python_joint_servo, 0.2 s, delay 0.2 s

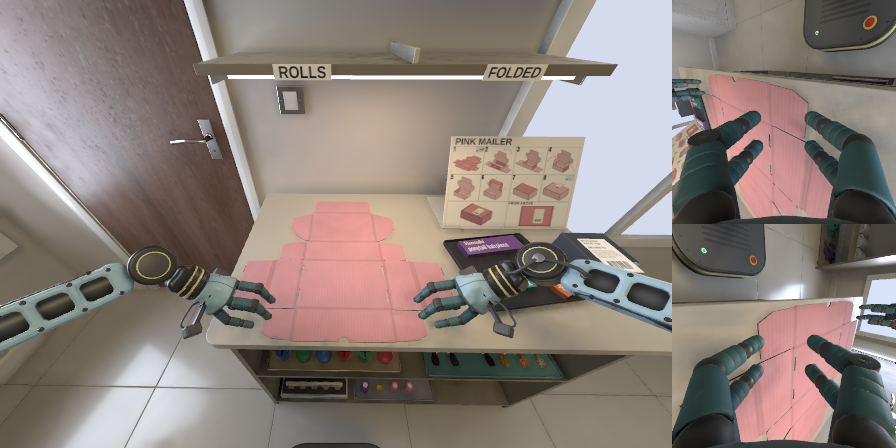R joints 107 83 -125 117 -52 54 103, 381 -211 53, -2 69 -72, 0 72 69, 44, tips 19 -28 131, 19 32 131, -19 32 131, -19 -32 131. L joints 50 78 -65 121 113 -57 -62, 382 173 49, 0 -67 -75, 0 75 -67, 45, tips 19 29 132, 19 -32 132, -19 -32 132, -19 32 132. Torso joints 618. Base. Head 0 41. Camera 136 -1 527, 75 0 -66, 0 -100 0
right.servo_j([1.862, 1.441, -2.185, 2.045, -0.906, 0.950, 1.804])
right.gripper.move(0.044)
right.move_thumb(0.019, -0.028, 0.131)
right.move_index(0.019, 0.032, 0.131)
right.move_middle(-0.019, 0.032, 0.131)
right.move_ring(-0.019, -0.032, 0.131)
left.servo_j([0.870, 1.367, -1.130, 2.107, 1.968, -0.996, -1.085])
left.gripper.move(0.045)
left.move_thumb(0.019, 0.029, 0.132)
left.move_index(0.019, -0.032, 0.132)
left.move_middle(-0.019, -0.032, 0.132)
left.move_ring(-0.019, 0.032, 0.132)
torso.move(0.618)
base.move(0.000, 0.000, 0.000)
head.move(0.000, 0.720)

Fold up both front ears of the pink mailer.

right.servo_j([1.860, 1.457, -2.193, 2.050, -0.946, 0.942, 1.819])
right.gripper.move(0.025)
right.move_thumb(0.019, -0.019, 0.130)
right.move_index(0.019, 0.018, 0.130)
right.move_middle(-0.019, 0.018, 0.130)
right.move_ring(-0.019, -0.018, 0.130)
left.servo_j([0.866, 1.368, -1.132, 2.108, 1.962, -0.991, -1.086])
left.gripper.move(0.025)
left.move_thumb(0.019, 0.019, 0.131)
left.move_index(0.019, -0.018, 0.130)
left.move_middle(-0.019, -0.018, 0.130)
left.move_ring(-0.019, 0.018, 0.130)
head.move(0.003, 0.721)
